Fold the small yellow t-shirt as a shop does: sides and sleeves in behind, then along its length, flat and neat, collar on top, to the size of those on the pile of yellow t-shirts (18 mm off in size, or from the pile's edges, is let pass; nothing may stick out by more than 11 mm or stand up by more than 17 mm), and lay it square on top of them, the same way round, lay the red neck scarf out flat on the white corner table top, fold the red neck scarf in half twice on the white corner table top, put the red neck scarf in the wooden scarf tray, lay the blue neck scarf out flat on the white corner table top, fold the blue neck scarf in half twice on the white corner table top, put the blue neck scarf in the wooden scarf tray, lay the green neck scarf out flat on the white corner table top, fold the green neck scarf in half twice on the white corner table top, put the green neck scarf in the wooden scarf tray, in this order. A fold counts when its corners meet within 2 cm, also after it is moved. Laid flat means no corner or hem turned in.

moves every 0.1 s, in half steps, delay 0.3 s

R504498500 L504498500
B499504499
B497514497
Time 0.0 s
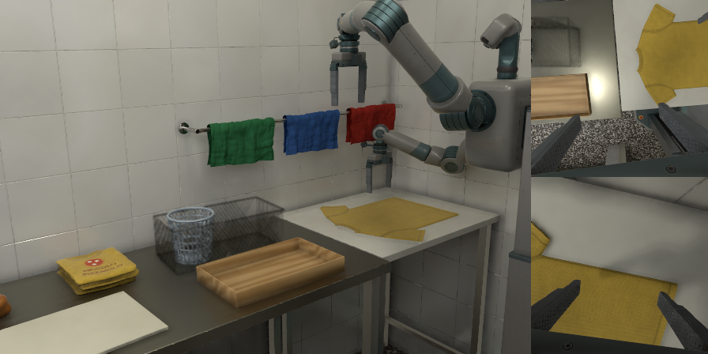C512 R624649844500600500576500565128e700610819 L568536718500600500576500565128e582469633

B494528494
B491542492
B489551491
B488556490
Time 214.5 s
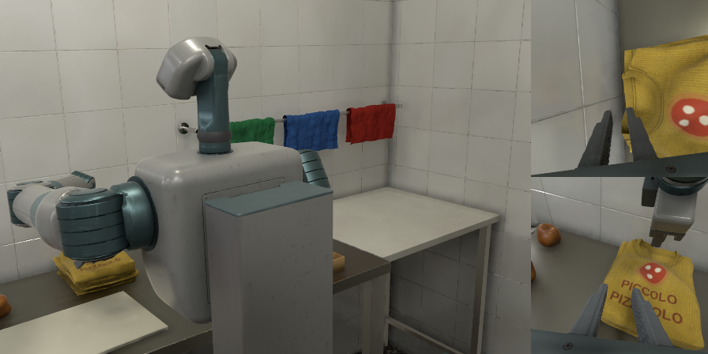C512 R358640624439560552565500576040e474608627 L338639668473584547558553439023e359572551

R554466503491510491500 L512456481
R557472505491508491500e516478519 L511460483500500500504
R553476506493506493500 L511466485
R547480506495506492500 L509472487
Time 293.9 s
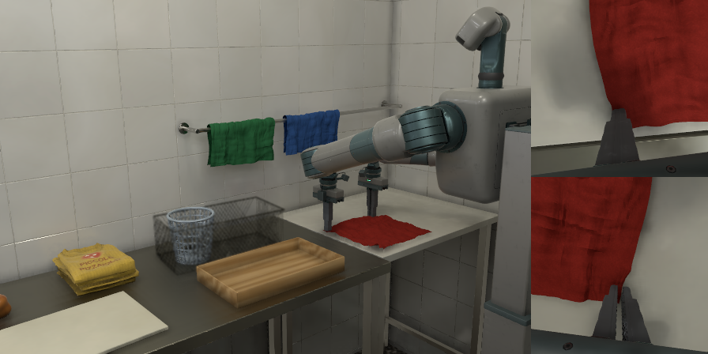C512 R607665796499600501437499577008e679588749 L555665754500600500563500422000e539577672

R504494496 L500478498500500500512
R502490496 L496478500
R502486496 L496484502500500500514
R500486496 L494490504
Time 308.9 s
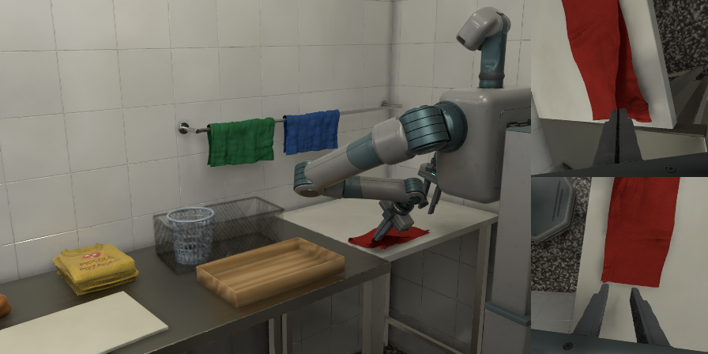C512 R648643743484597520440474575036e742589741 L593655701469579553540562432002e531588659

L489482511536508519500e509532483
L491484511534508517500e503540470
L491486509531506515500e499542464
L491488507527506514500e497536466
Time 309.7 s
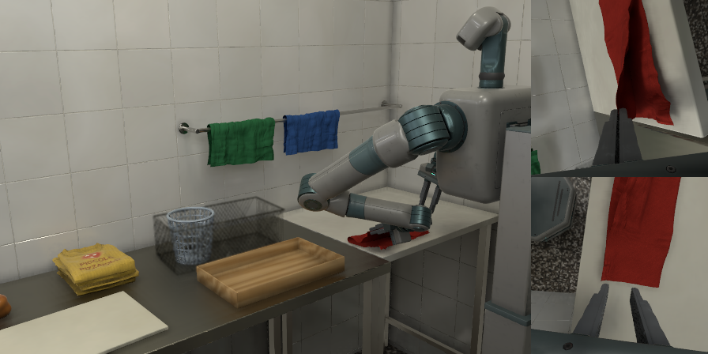C512 R648643743484597520440474575036e742589741 L590650705462544581519590460002e534598655

hold
hold
L503500492496498498500
L507502487492496495500e501514486
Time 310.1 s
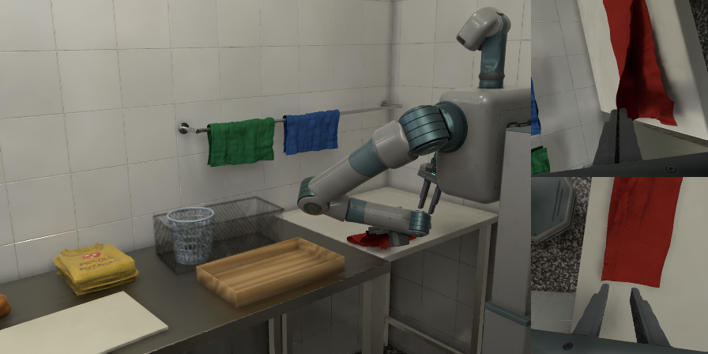C512 R648643743484597520440474575036e742589741 L589649706462537585515593466002e534600653

L513506483485492491500
L512510481481490490500
L514512477477490488500
L516516475473488486500
L518518474471488484500
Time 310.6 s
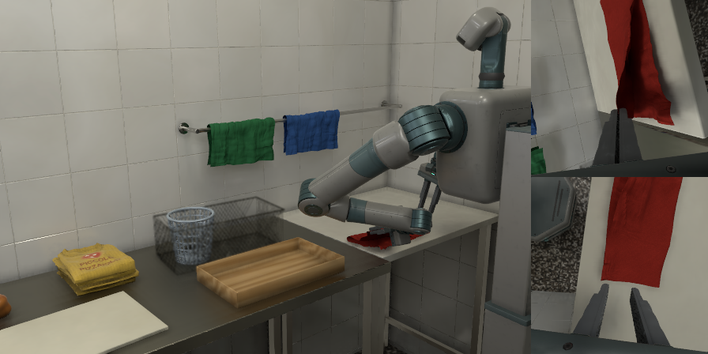C512 R648643743484597520440474575036e742589741 L590650705461542582518591462002e534602651

L518520474471488484500
L518522474472488482500
L518524474472486482500
L516524479474486482500e507512493
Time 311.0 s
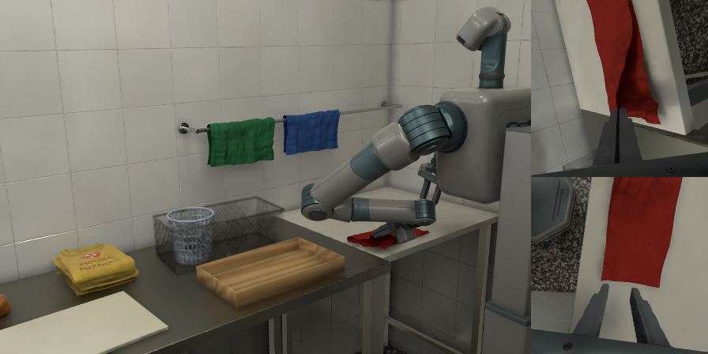C512 R648643743484597520440474575036e742589741 L593652702460556573527583451002e536605650

L514524481477488484500
L511520483481490486500
L509518485483492487500
hold
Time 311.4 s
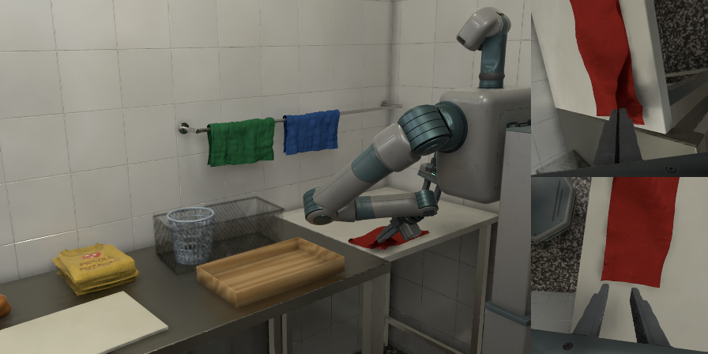C512 R648643743484597520440474575036e742589741 L596656698461570560539572442002e538608649

hold
hold
hold
L501500494496500498500
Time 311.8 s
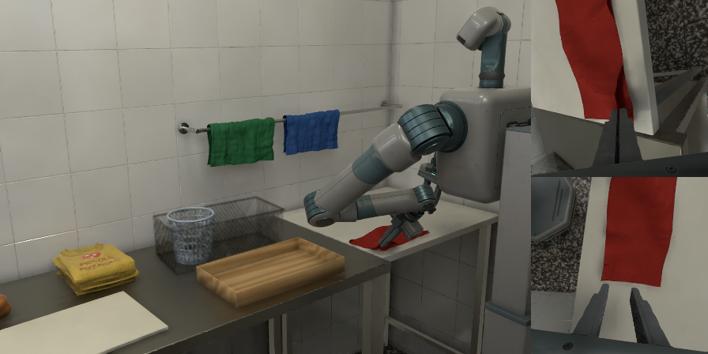C512 R648643743484597520440474575036e742589741 L597659696463578550546562437002e539609648

L503502492494500497512
L499500494
L496496498498500496506
L494492502
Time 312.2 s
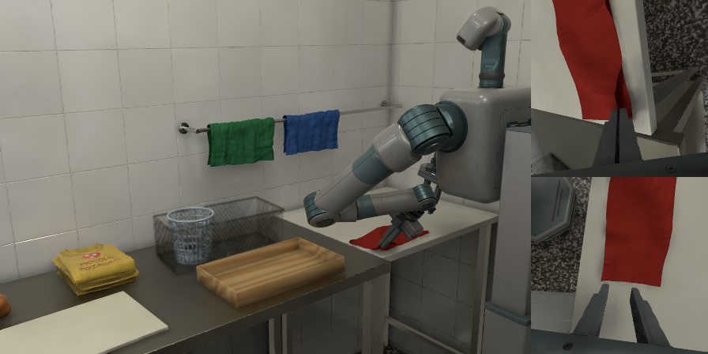C512 R648643743484597520440474575036e742589741 L598660696464579549547561436003e539609648

L494492504
hold
L498494498
R498498498500506500500 L503488490
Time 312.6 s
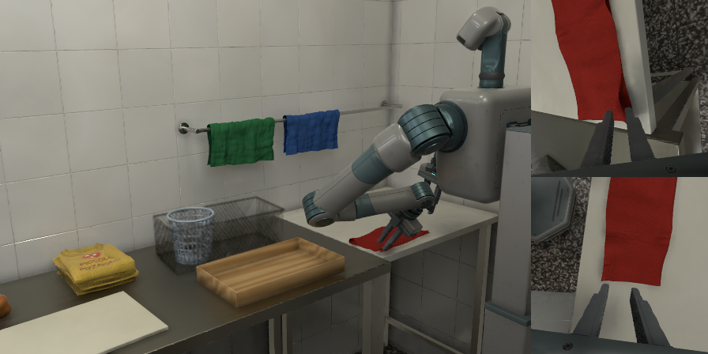C512 R648643743484597520440474575036e742589741 L597660696465581547548559435020e538609647

R498498500498512500500 L511478483500500500504e507494515
R496498502496520500500 L516470477e506462550
R496500504496526500500 L516464477e503426580
R495500508494532501500 L502462482496496498500e491408579
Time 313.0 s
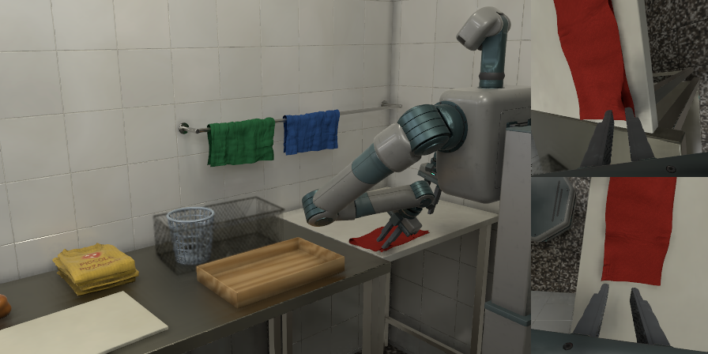C512 R648643743484597520441474576036e742589741 L597658696465581547548559435020e538608647

R495500508494534501500 L487464487491494493500e477408556
R493498509494538501500 L475464490485490489500e463412535
R493498507492540501500 L467460491483488485504e452410520
R493498507492544501500 L463458491479484484500e445406513
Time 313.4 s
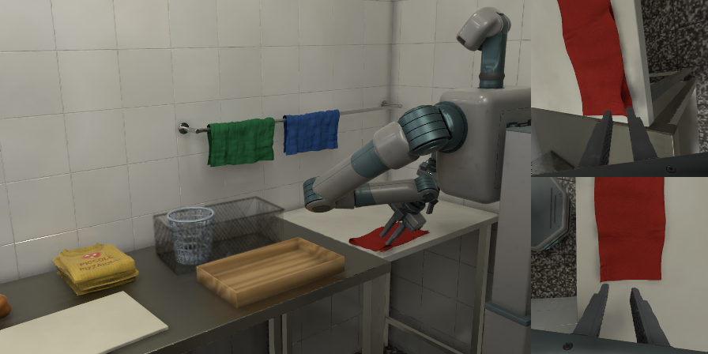C512 R648644744486597520450476583036e740591741 L599654693466581548548559435024e538600657

R493498509492546501500 L461456491478482482500e442402503
R493500509492546501500 L461460491480478480500e441406493
R493500511492548501500 L461464493484474479500e443414485
R493500511492550501500e472506506 L459468493490468479500e443436471
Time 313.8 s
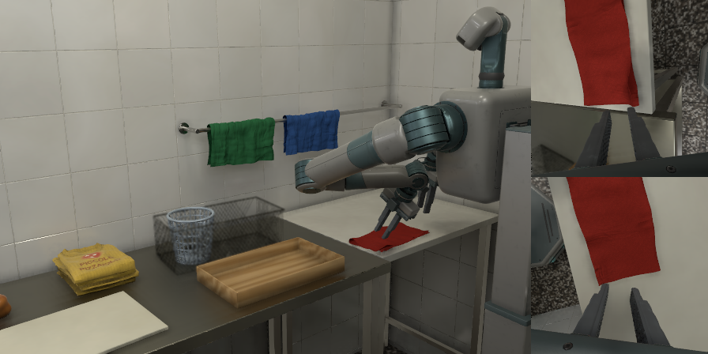C512 R647644746490598518473480594036e736593741 L594647692469588536558548433028e532586661

R493498511492550501500e475490516 L457470494494464480503
R491498511492552501500e477488516 L455472496496460480500
R491498509490550501500e477486516 L455474496498458480500
R491498509490550501500e479486516 L453474496498456480500
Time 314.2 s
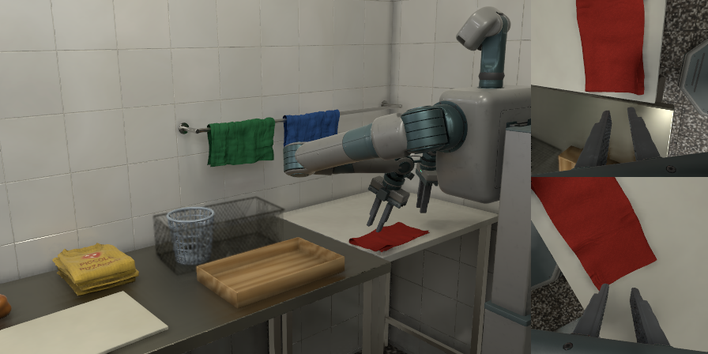C512 R646644748495599515500485599036e732595741 L588642691475594525572535440028e523572660

R491500509490550501500e482478520 L455474496498454478500
R491500511492550501500e483482515 L456474498498454478500
R491498509492548501500 L456474498500452478500
R491498509492546501500 L458476498500452478500
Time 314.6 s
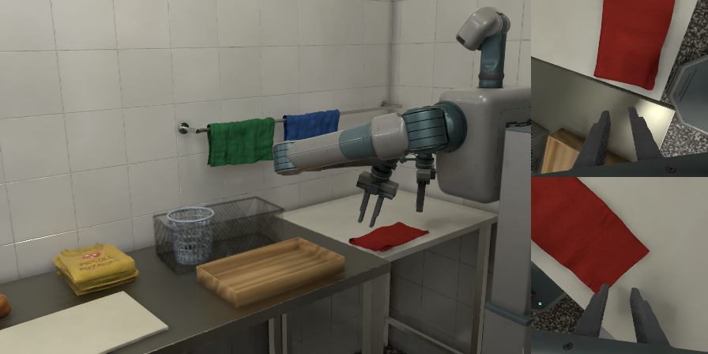C512 R644644750498599511527490596036e729593744 L581637691481596518587525458031e515569652

R493498507492544501500e484500505 L460478497498452478503
R493500507492542501500e488500505 L462480497498454478500
R493498509494538502500e488498505 L464482499498454480500
R493498507494534502500 L466484499498454480500
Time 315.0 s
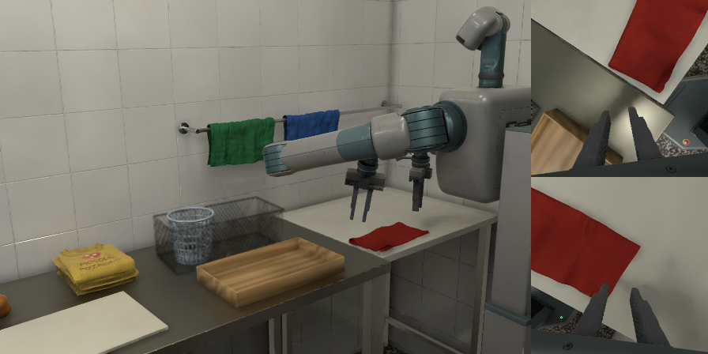C512 R643644752500600506552495585036e727591746 L573634691489598513598513483031e508568642

R495498506496532500500 L470484499498456480500
R494498504496528500500e490500503 L472486498498458480500
R496500502496524500500 L474488500500458480500
Re497492506 L476488500500460482500
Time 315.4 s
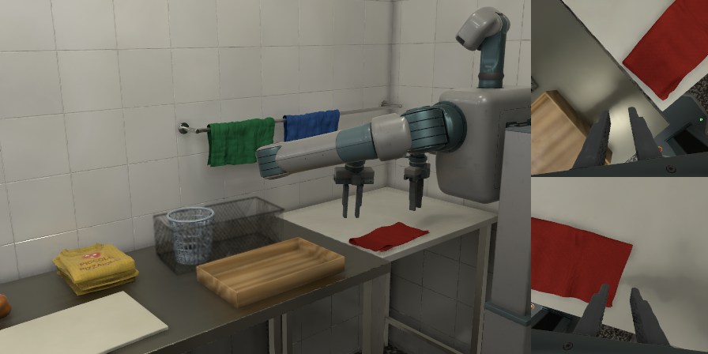C512 R641644754500600502569498572036e725591746 L568631691498599510600502509034e503567633

R500498500498508500500 L480490500500462482500
L482492502499464484500
L486494501499466484503
L488496501499468486500
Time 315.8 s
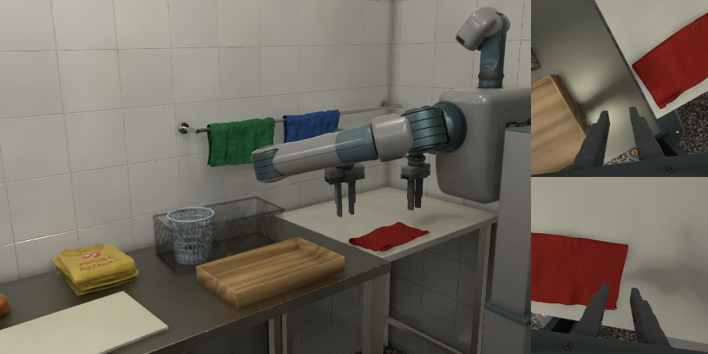C512 R641645755500600500577500563036e724591747 L563629691506599510594491532034e500567625

L490496499499472486500
L492496501499476488500
L494498499499480490500
hold
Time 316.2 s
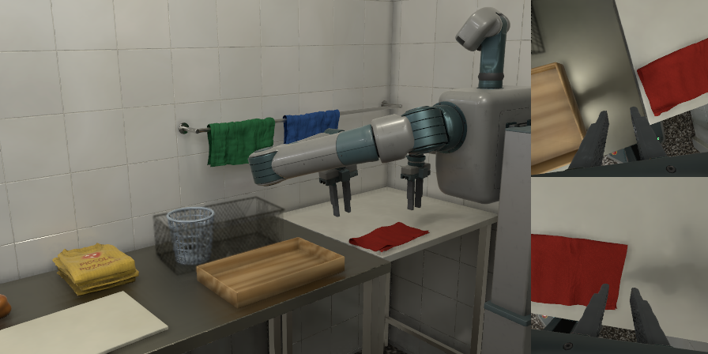C512 R641644755500600500578500563036e724590747 L561628692513599511586483549037e499568619

hold
hold
hold
hold
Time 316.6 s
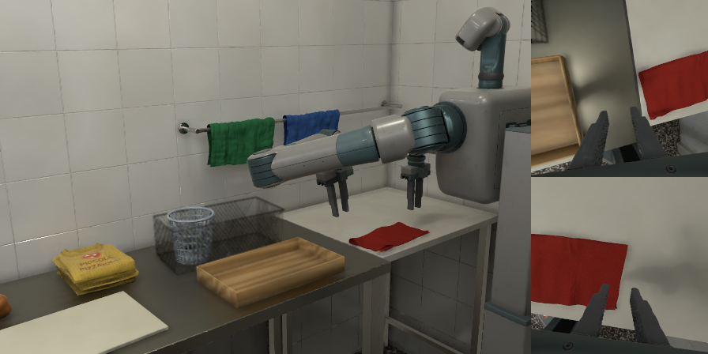C512 R641644755500600500578500563036e724590747 L560628692517598512579479557037e498569616

hold
R502500498 L502498500
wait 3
R500512496 L502498498
R499526494
R497544492500502500500
R497556490502504500500
